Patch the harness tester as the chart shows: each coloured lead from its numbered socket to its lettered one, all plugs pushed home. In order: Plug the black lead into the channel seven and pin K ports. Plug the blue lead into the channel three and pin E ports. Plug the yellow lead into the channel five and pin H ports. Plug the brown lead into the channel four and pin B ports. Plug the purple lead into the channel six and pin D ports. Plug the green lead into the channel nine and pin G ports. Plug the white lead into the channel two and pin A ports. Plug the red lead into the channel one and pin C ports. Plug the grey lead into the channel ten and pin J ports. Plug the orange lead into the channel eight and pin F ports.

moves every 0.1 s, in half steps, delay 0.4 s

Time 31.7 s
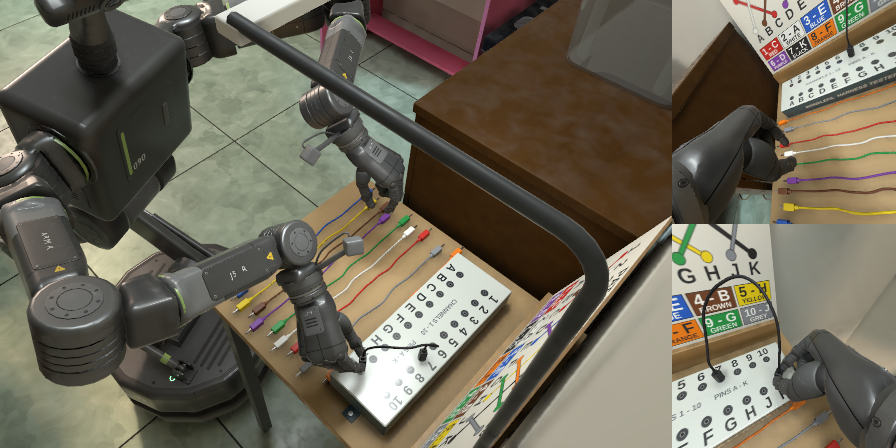C552 R511701341552585498497500400000t516536624i516559626m506545562r490543556l478542551e428637322 L522693418507600498411507545009t515470625i516437625m506456574r490459566l479461560e506642508

L486508561518514494500
L492504532
hold
hold
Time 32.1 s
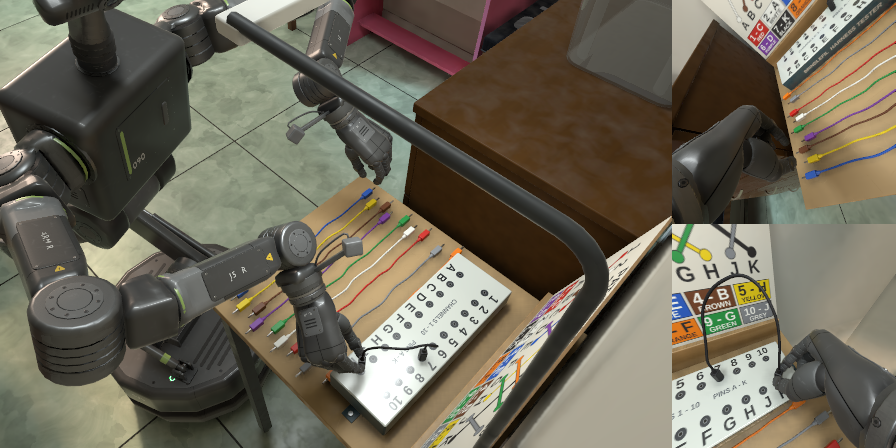C552 R511701341552585498497500400000t516536624i516559626m507545562r490543556l478542551e428637322 L519697440514598515421502561009t515470625i516437625m506456574r490459566l479461560e500641525

hold
hold
hold
R497496497 L497498497
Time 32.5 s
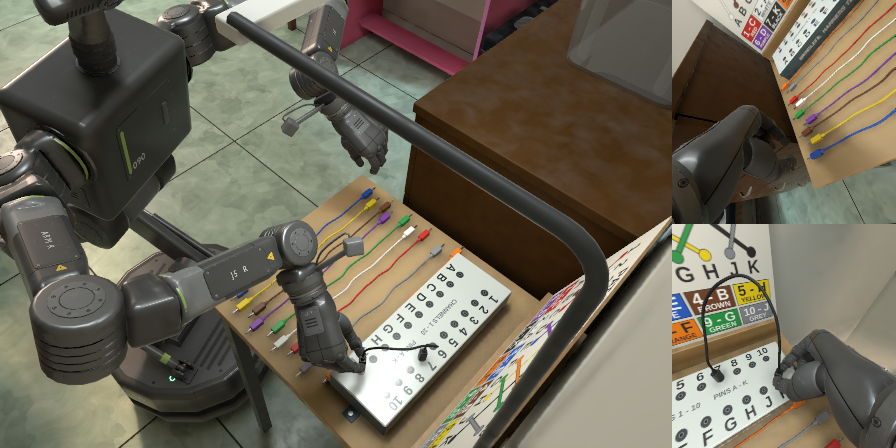C552 R511701341552585498496500400000t516536624i516559626m507545562r490543556l478542551e429637322 L518698447517597519423501564009t515470625i516437625m506456574r490459566l479461560e497642532

hold
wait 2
R497502500
R497504500
R497506500
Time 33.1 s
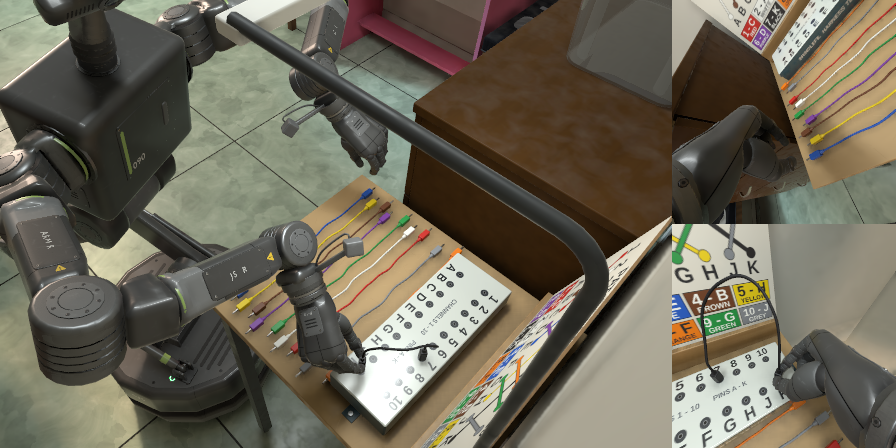C552 R511701341552585498496500400000t516536624i516559626m507545562r490543556l478542551e429637322 L517699446517597520423500564009t515470625i516437625m506456574r490459566l479461560e497642531

R497508500
R497510500
R498508499t500509497
R498504499
hold
